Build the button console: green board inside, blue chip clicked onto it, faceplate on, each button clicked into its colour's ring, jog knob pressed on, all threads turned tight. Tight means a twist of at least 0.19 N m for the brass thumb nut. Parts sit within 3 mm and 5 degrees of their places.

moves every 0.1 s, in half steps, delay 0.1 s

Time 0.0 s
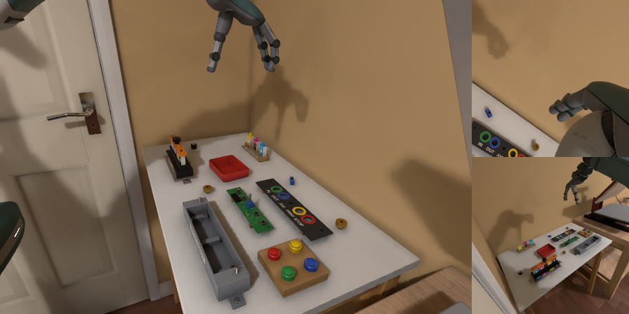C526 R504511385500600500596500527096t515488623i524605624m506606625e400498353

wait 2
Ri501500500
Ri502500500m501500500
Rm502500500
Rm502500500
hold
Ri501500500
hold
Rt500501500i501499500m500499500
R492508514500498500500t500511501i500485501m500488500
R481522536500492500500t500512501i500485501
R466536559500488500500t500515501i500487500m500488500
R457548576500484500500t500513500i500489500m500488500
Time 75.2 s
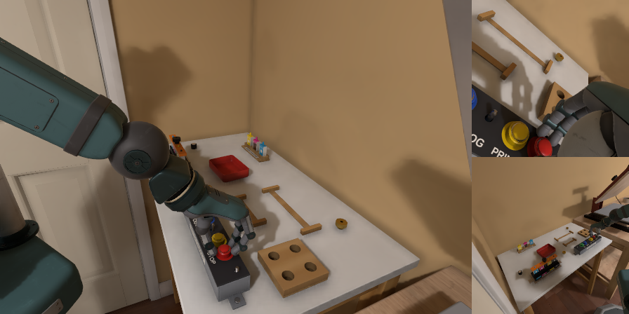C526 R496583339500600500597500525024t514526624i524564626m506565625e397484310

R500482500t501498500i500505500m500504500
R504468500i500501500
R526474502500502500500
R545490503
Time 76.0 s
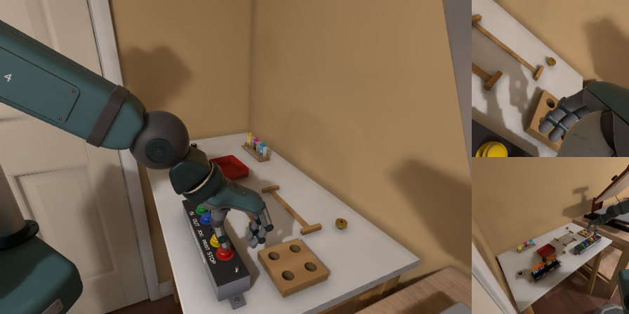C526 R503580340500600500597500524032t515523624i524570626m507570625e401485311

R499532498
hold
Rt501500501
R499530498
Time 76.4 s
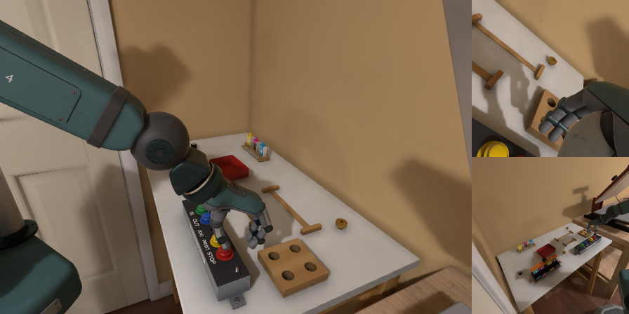C526 R503581340499600500597501524031t514524624i524570626m507570625e402485311

R499528498
R499510498
R499490503t502500502
R493468524500494496500
R483448552500486496500t501500501
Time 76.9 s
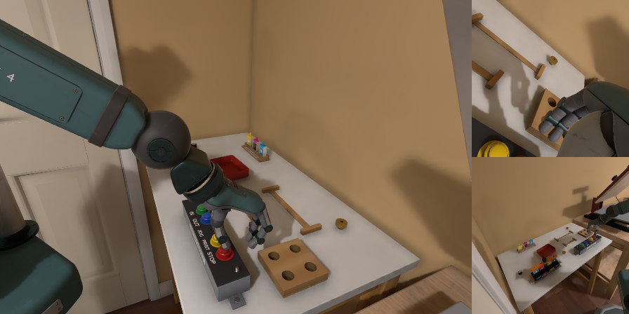C526 R503580340498600500597502524031t515524624i524570626m507570625e401485311

R475454580501480497500t500500499
R471472598500476500500t499500499
R470482607500476500500
R469484610500476500500
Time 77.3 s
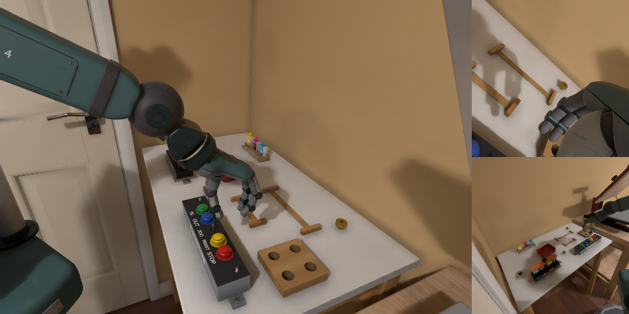C526 R498572354500600500593500537031t516524625i524570626m507570625e397485311

R469484610500476500500
R467484611500476500500
R465484612502476499500
R464484610502478499500
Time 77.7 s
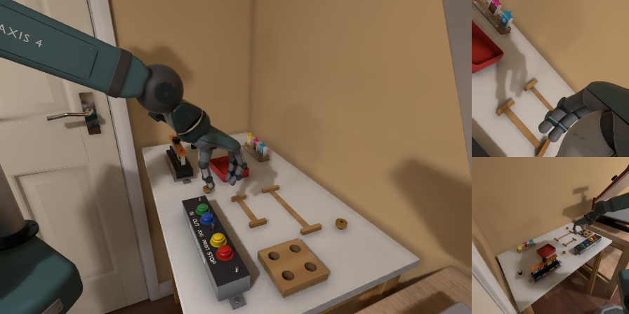C526 R493568376500600499585500552031t515524624i524570626m507570625e399485315

R466484609501478502500
R467484611501478502500
R467486611500480500500
R466488609502480499500
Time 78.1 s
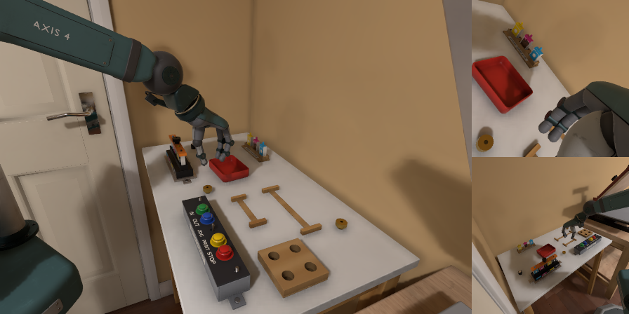C526 R486565397500600499576501565031t515524624i524570626m507570625e403487321

R465492608502480499500
R464496610500482500500
R464498610501482502500
R466500609502484499500
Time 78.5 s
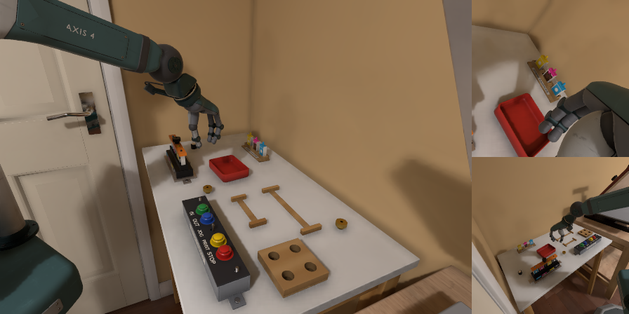C526 R480563419500600499566501575031t515524624i524570626m507570625e407490331

R465500608502484499500
R464500606502484499500
R465500608502486499500
R466500605500486500500
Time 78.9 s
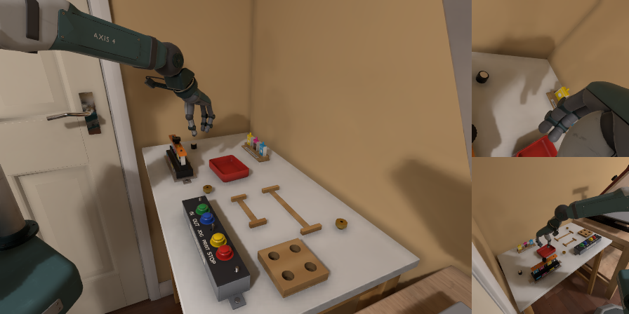C526 R473563441500600499556500583031t515524624i524570626m507570625e411496343

R465500608500486500500
R467502607502488499500
R467502607502488499500
R468508601502488499500
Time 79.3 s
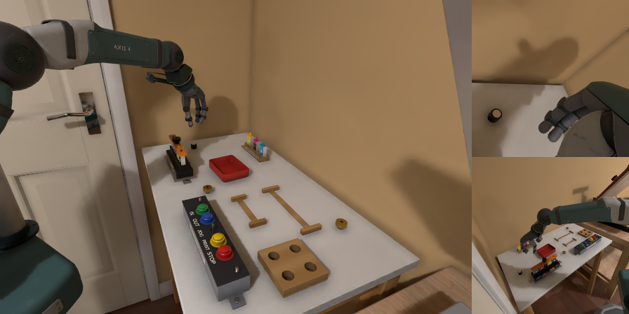C526 R467563463500600499548501588031t515524624i524570626m507570625e414507358

R473534585502492499500
R482560560502494499500
R490574533
R496572514
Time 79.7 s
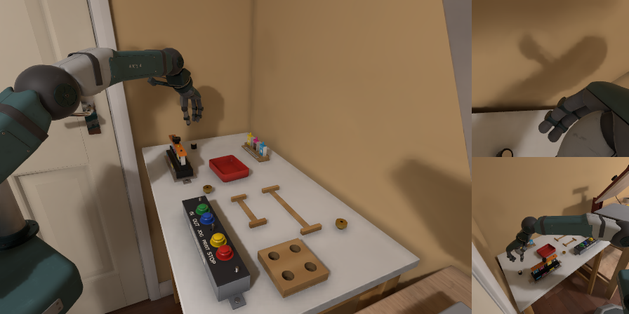C526 R462570480500600499542501591031t515524624i524570626m507570625e416523372

R499546503
R500518500
hold
hold
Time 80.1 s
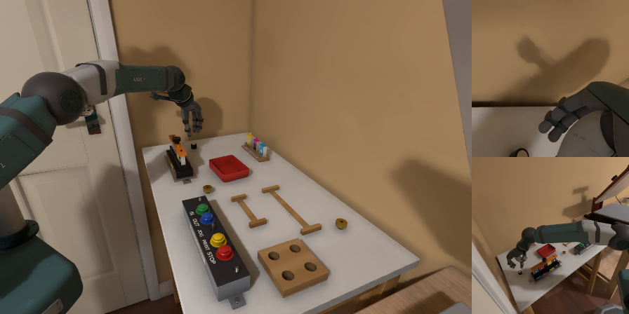C526 R461580482500600500541500591031t515524624i524570626m507570625e416525374

hold
R500506500
R500514500
R498526501
R498532501
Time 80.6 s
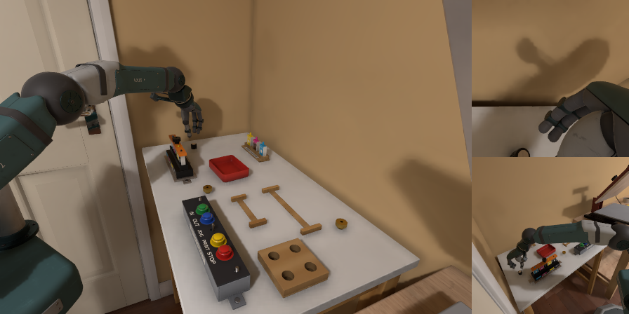C526 R461581482500600500541500591031t515524624i524570626m507570625e416525374

R498536501
R499536498
R499532498
R499526498
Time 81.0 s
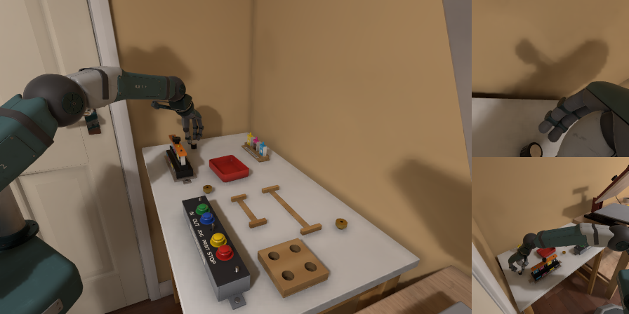C526 R461588482500600500541500591031t515524624i524570626m507570625e416526374

R500520500
R500516500
R500510500
hold
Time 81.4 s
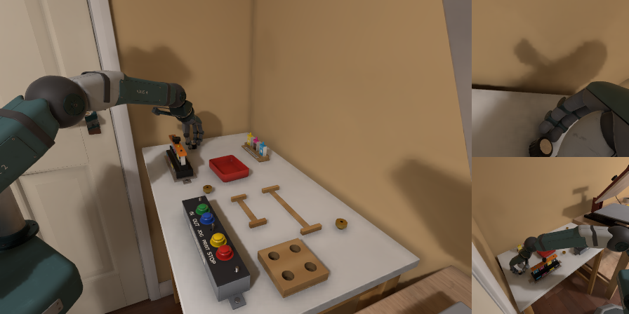C526 R461593482500600500541500591031t515524624i524570626m507570625e416527375

hold
hold
Rt500505500i500494500m500495500
hold
Rt500505500i500493500m500495500
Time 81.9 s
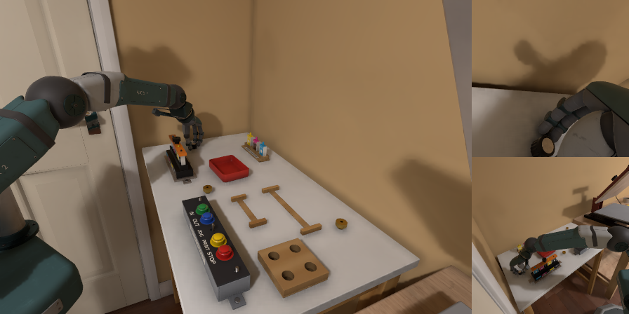C526 R461594482500600500541500591027t515526624i524567626m507567625e417527375

Rt500505500i500493500m500495500
Rt500504500i500493500m500495500
Rt500499500i500493500m500495500
Rt500504499i499497499m499499499
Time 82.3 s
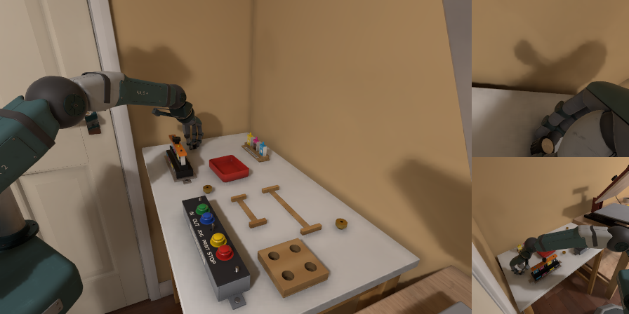C526 R461593482500600500541500591018t515529625i524560626m507562626e417527375

Rt501511497i499496498m499497498
Rt502518494i498495497m499496497
Rt502517494i499493497m500494497
R500490500t502516495i498491497m500493497
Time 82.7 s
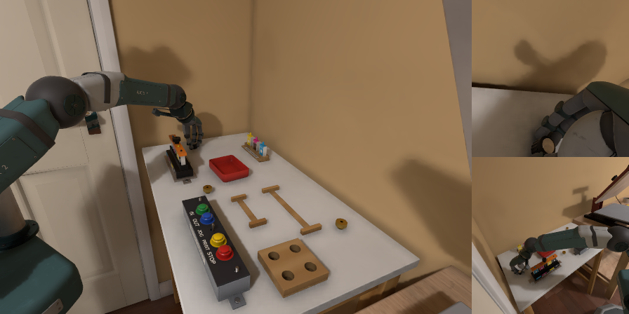C526 R461594482500600500541500591015t515532624i524560626m506562625e417527375

R500472500i498490497m500492497
R501452497
R501436497
R499426498
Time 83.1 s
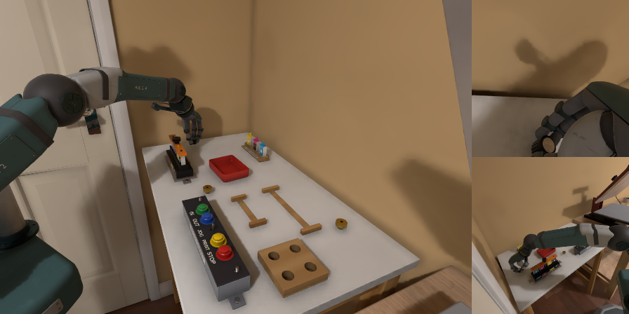C526 R461587482500600500541500591015t515531624i524560626m506562625e416526374

R499422498
R501418490
R505416475500502500500
R510430451500506500500
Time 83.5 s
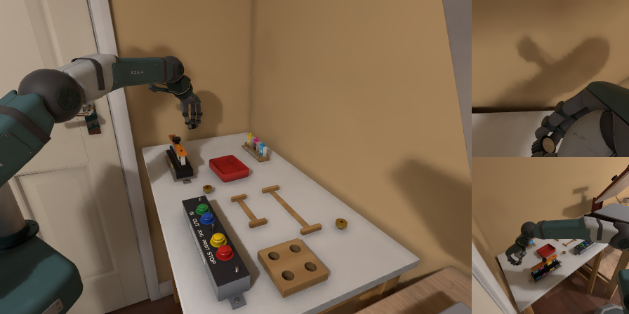C526 R461571481500600500541500591015t515531624i524560626m506562625e416524373

R516458425500508500500
R520482407500510500500
R521494400500510500500
R524498401498512501500
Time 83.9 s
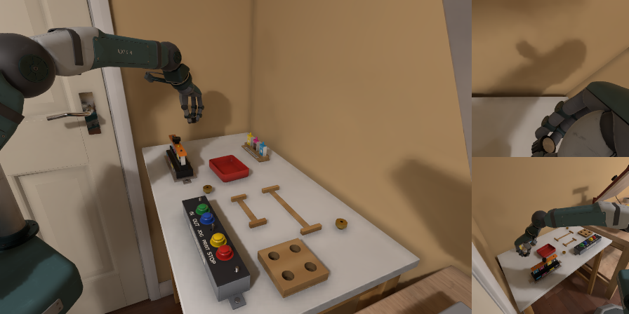C526 R465563465500600501547499588015t515531624i524560626m506562625e414509361

R524500401498512501500
R524500401498512501500
R524500401498512501500
R524500401498512501500
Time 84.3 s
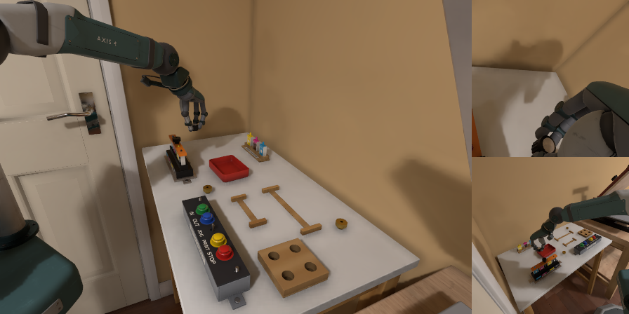C526 R470563442500600500555500584015t515531624i524560626m506562625e409495343

R524500401500514500500
R524498401500514500500
R525498400498514501500
R526502402498514501500
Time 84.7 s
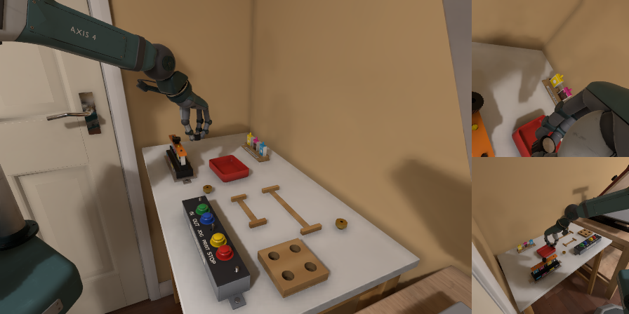C526 R473563425500600501562499578015t515531624i524560626m506562625e406490333

R525504400498516501500
R524506401498516501500
R524508398500518500500
R525512400500518500500
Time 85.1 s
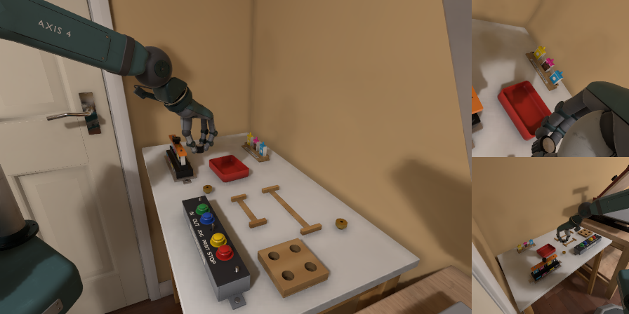C526 R478564405500600500571500571015t515531624i524560626m506562625e401487323

R525514400498518501500
R525514400498520501500
R525514400500520500500
R524514398500522500500
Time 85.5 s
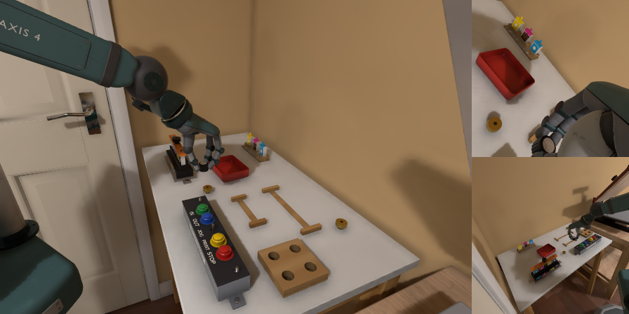C526 R483567385500600501580500560015t515531624i524560626m506562625e396485315

R524514398498522501500
R524514405498520501500
R521512413499518498500
R518510424499516498500
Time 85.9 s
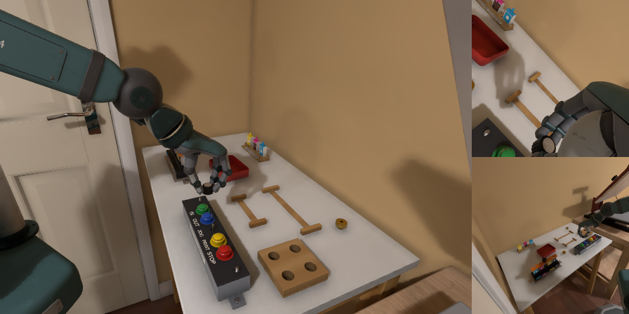C526 R487570364500600500589500546015t515531624i524560626m506562625e391484310

R516508437500514500500
R511506458498510501500
R505504477
hold
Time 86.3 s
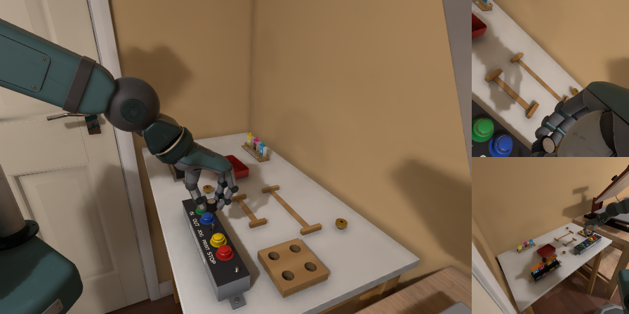C526 R489571356500600500592500539015t515531624i524560626m506562625e390484309

R503498496
hold
R500504500
R498512501
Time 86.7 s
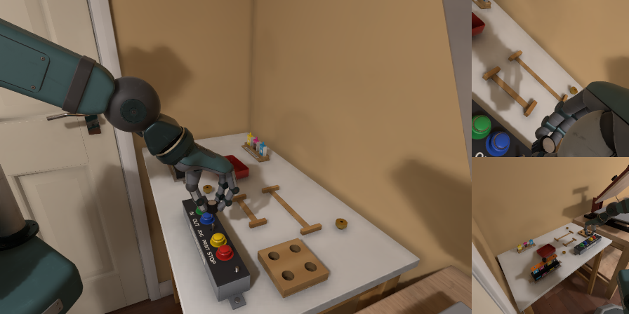C526 R490571355500600500592500539015t515531624i524560626m506562625e390484309

R498522501
R499532503
R499536503
R498536501
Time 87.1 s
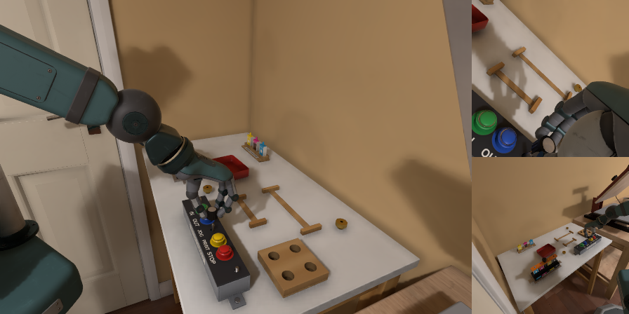C526 R489577355500600500592500539015t515531624i524560626m506562625e392484309

R500528500
R500522500t501515496i498490496m500493498
R500514500
hold
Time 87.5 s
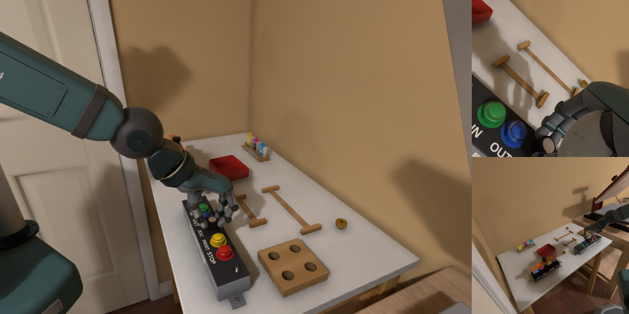C526 R489582355500600500592500539015t515531624i524559625m506562625e395484311

hold
hold
Rt501508498i499496499m500497499
Rt501500500i500500501m500499500
Rt500498500i500502500m500502500
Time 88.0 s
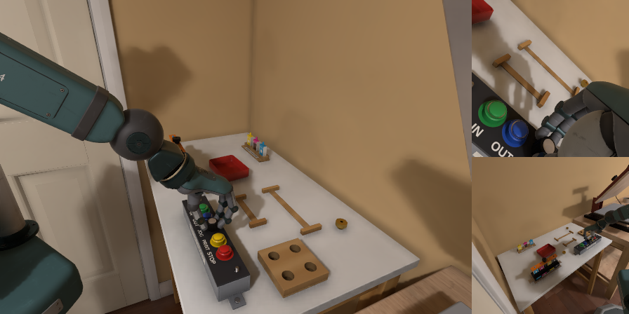C526 R489582355500600500592500539015t514530624i524559625m506562625e395484311

Rt500496500i500504500m500504500
Rt500493500i500510499m500508500
R500496500t501493500i500510499m500508500
R500478500t501497500i500506500m500505500
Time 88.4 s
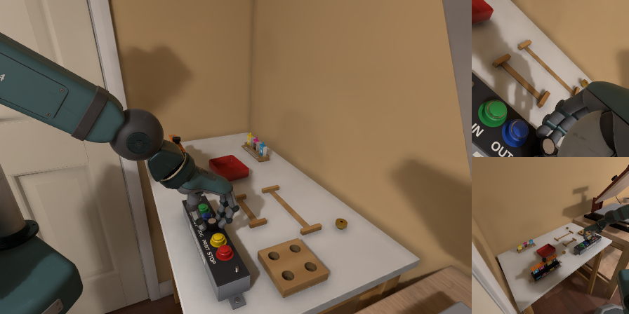C526 R489582355500600500592500539024t514526624i524564626m506566626e395484311

R504460500m500501500
R525468505
R546488509500502500500
R539510509
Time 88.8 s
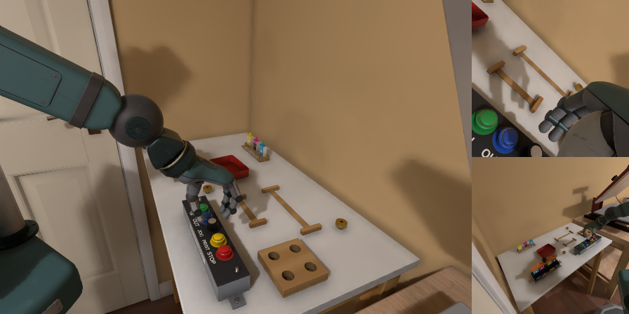C526 R491577356500600500592500539032t515523624i524570626m506570626e394484310

R515518503
R499524498
R497530499
R499532498
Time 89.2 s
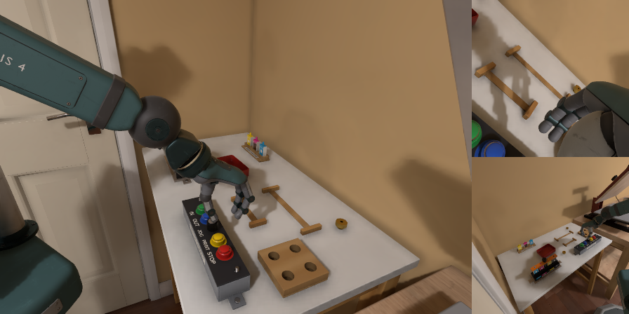C526 R496578357500600500592500538031t515524624i524570626m506570626e399485312

hold
Rt501499501
hold
R499526498t501499502
